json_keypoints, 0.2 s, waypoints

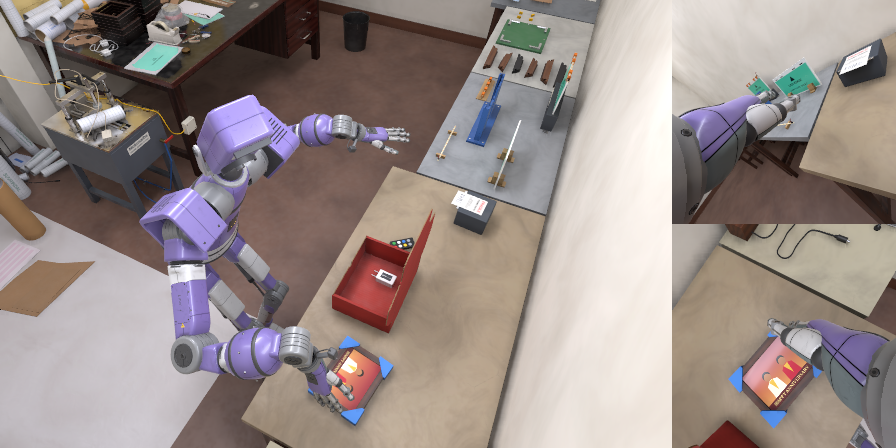R 558 -278 122, 29 69 -66, 22 -72 -66, 39, tips 69 87 87, 33 137 104, 6 147 110, -22 139 104. L 346 554 144, 21 27 -94, -73 -60 -34, 49, tips 69 -88 87, 34 -146 93, 6 -157 97, -23 -148 93. Base. Camera 728 -686 1269, -27 58 -77, 90 43 1
{"right": {"points": [523.5, -361.2, 200.9, 552.0, -256.8, 141.2, 564.9, -299.7, 102.1], "thumb": [68.9, 87.4, 86.5], "index": [33.1, 137.1, 103.8], "middle": [5.8, 146.7, 109.8], "ring": [-22.0, 138.7, 103.7]}, "left": {"points": [320.1, 521.4, 256.1, 320.5, 533.9, 131.9, 370.5, 574.7, 155.2], "thumb": [68.6, -87.7, 86.7], "index": [34.3, -145.7, 93.4], "middle": [5.7, -157.0, 97.4], "ring": [-23.2, -148.2, 93.2]}, "base": [0.0, 0.0, 0.000]}

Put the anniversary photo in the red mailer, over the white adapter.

{"right": {"points": [523.4, -361.3, 201.0, 552.0, -256.9, 141.2, 564.9, -299.7, 102.1], "thumb": [69.2, 87.3, 86.5], "index": [33.4, 140.3, 99.5], "middle": [5.8, 150.5, 104.9], "ring": [-22.1, 138.1, 104.4]}, "left": {"points": [339.6, 533.4, 263.0, 340.3, 534.2, 138.6, 387.4, 576.8, 156.6], "thumb": [68.6, -87.8, 86.6], "index": [33.8, -142.2, 97.4], "middle": [5.7, -153.0, 102.4], "ring": [-22.7, -145.2, 96.7]}, "base": [0.1, 0.0, 0.000]}
